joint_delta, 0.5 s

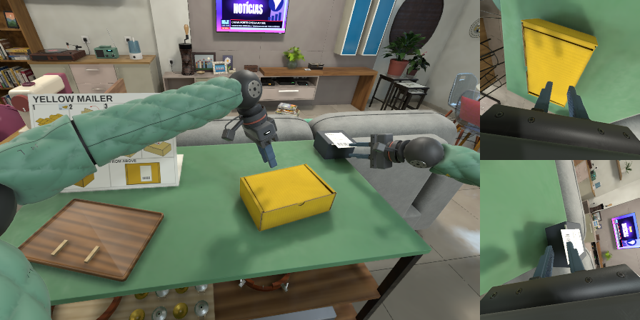R joints 100 52 -95 104 -117 33 -42, 931 -170 82, 75 49 -44, 47 8 88, 26. L joints 118 46 -102 99 126 -80 -17, 764 162 144, -6 -38 -92, 92 34 -20, 30. Torso joints 455. Camera 248 258 498, 82 -2 -57, -1 -100 3

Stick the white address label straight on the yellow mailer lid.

R497498502498489501508500 L499501501498503498498500
